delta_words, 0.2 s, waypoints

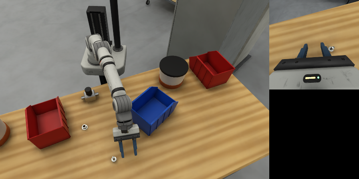R -24 799 264, 13 71 -69, -98 0 -18, 46. Camera 859, 0 79 61, 100 0 0

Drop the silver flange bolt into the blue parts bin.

R left 22 up 1 away 6 tipaway 2 cw 2
